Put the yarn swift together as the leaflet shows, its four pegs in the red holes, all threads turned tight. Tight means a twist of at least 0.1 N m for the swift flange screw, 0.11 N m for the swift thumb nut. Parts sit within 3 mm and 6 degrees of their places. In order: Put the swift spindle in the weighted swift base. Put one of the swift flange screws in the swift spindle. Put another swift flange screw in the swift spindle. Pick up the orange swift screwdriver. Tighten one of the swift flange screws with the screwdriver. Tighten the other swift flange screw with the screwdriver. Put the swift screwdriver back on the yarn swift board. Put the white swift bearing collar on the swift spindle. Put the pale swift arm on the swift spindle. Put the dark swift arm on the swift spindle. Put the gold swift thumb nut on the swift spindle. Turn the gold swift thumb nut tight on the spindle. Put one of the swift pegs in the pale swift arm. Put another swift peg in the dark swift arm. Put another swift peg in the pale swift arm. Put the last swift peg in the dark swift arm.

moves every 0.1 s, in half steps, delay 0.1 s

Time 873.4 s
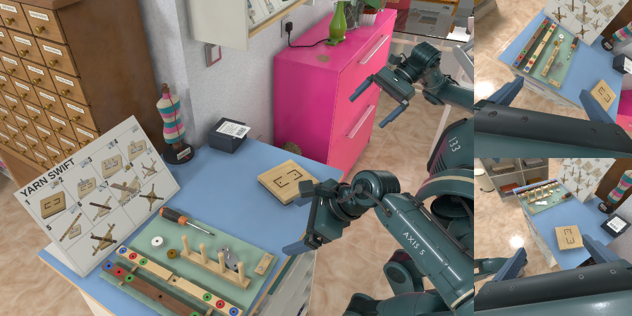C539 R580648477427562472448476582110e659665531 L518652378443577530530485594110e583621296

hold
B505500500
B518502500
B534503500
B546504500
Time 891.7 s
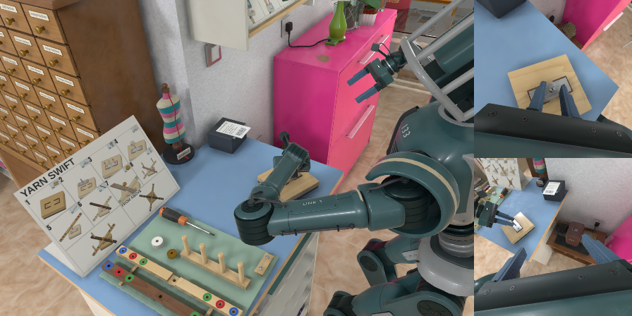C539 R588667540423564500500500600110e686681527 L529708484500580560600500501030e499653383

L496502443491480492500
L492502423488472489500e503490445
L488502415487466488500e505486438
L484504414487466488500e509486437
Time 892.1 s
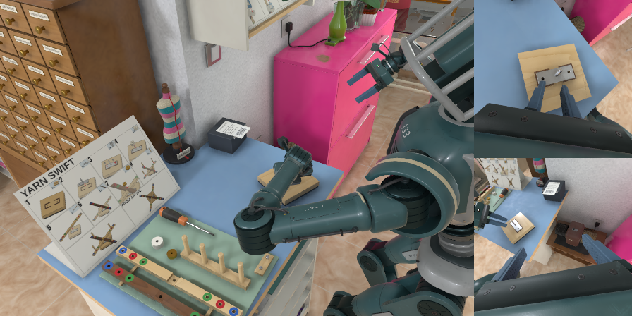C539 R588667540423564500500500600110e686681527 L527708471495585553598494518030e499651373

L481504416485466489500
L477504417485466489500
L475504419485466489500
L475504421485466489500
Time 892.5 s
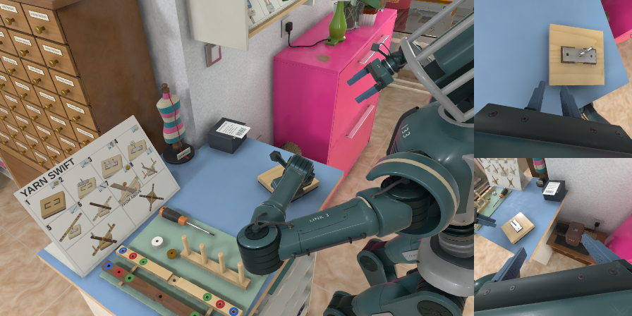C539 R588667540423564500500500600110e686681527 L523708456490589544591490540030e501650362

L475502424485466489500
L473504426485466489500
L472504424485464489500
L472504424485464489500
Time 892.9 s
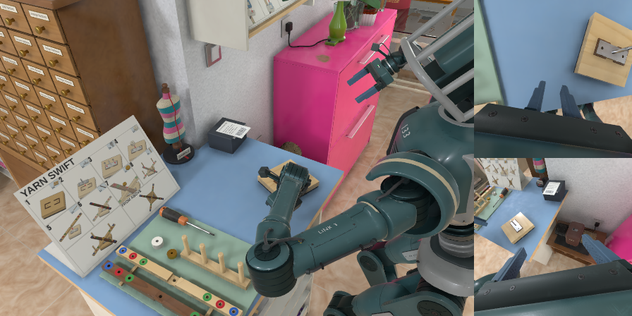C539 R588667540423564500500500600110e686681527 L517709437488595530575489566030e507647347

L472504427487466488500
L473504428487466488500
L473504428485466489500
L473504428485466489500
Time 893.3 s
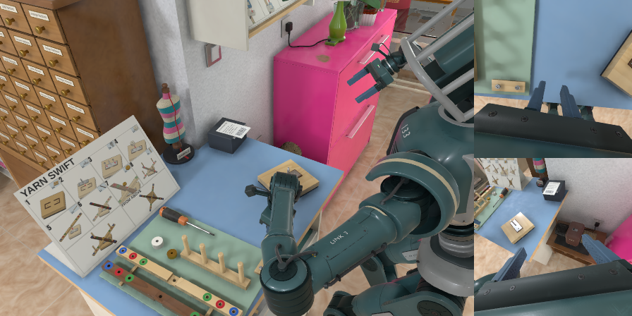C539 R588667540423564500500500600110e686681527 L512710423490598519557490582030e512645339

L472504427485466489500
L473502428485466489500
L475502434488470489500
L479502442489474491500
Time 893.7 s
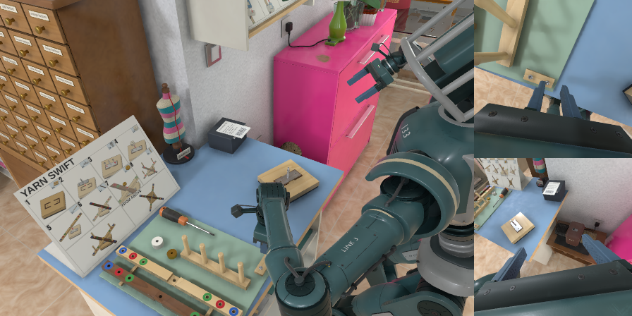C539 R588667540423564500500500600110e686681527 L505711408495600506534496594030e518643332

L485502458492482494500
L489502475493490495500
hold
L499500498500498500500
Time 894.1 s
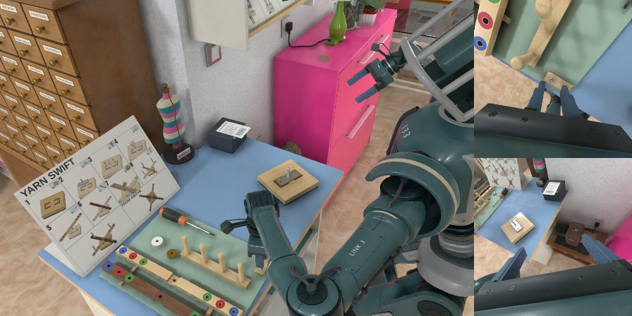C539 R588667540423564500500500600110e686681527 L502711399501600499520501598030e521643328

hold
hold
L500500500
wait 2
L500512500
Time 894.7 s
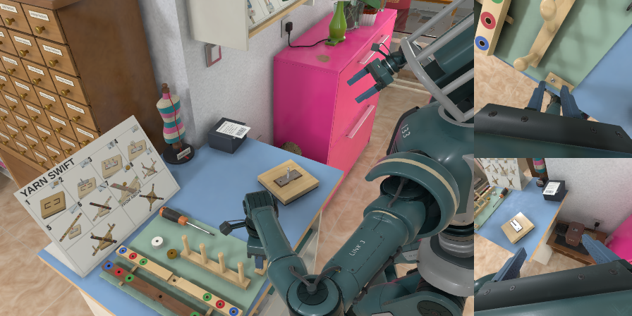C539 R588667540423564500500500600110e686681527 L502711399500600500519500598030e521642328

L500524500
L502534499
L502536499
L500530500
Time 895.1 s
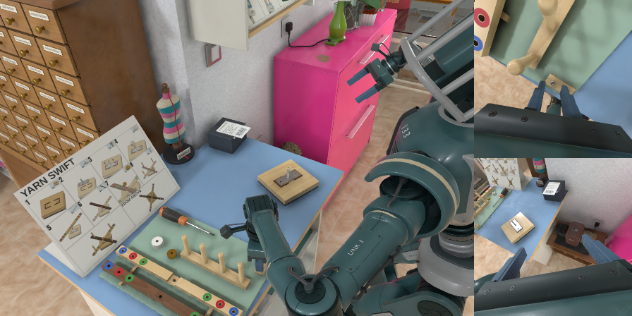C539 R588667540423564500500500600110e686681527 L502715399500600500519500598030e521643328

L500520500
L500510500
hold
L500500500
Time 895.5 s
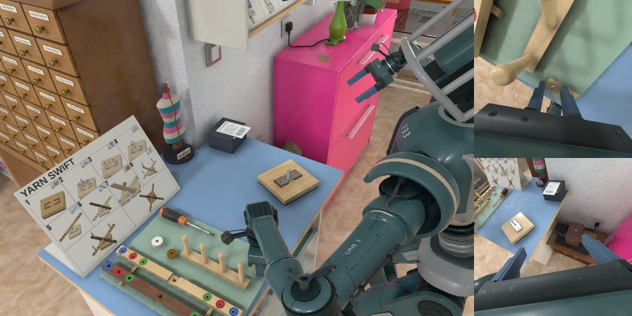C539 R588667540423564500500500600110e686681527 L502720399500600500519500598030e520644329

L500500500499500498494
hold
L498500501500500500494
L500500500501500502494
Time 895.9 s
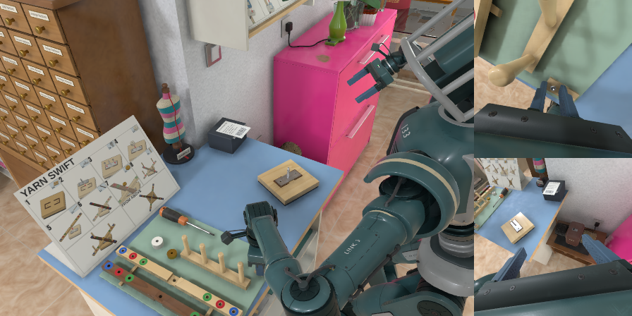C539 R588667540423564500500500600110e686681527 L502720399501600499519501598024e520644330

L500500500500500500494
L500500500500500500494
L500500500500500500494
L500500500500500500496
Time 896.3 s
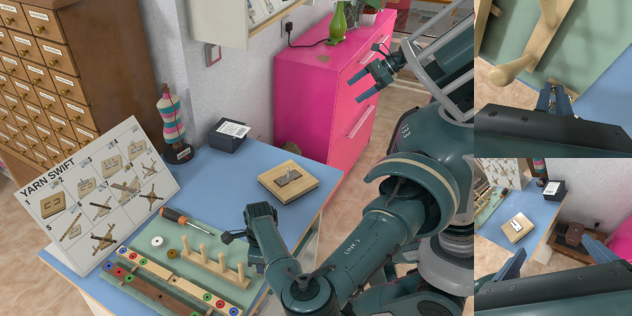C539 R588667540423564500500500600110e686681527 L502720399501600500519500598010e520644329

hold
L500500500500500500497
L500500500500500500497
L500500500500500500497
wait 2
L500484500
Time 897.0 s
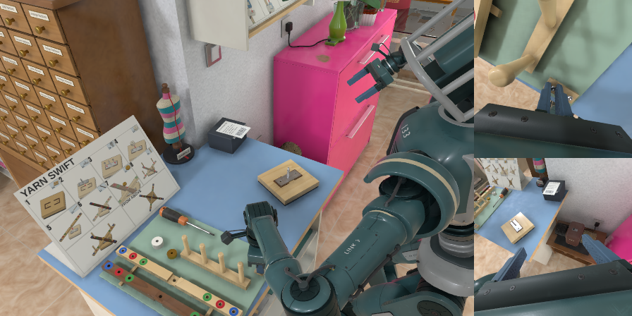C539 R588667540423564500500500600110e686681527 L502720399501600499519500598010e520644329

L500470503500500500497
L503468516
L509474535
L515474564e457502545
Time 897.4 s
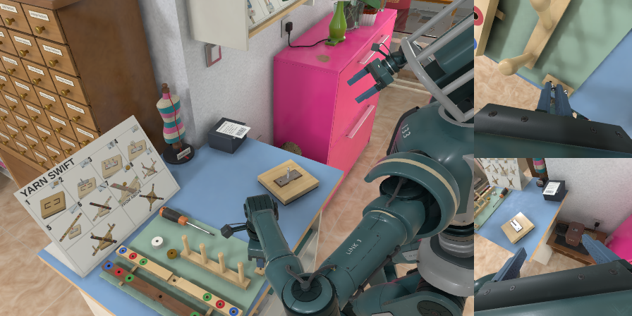C539 R588667540423564500500500600110e686681527 L503714402501600499519500598010e518644331

L520472588
L522476602
L524484605
L524486608
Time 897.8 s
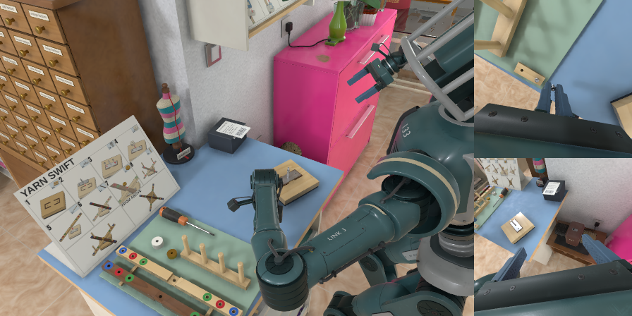C539 R588667540423564500500500600110e686681527 L507709422500600499519501598010e506645348

L524488608e455502610
L526490607
L526494607
L524496608
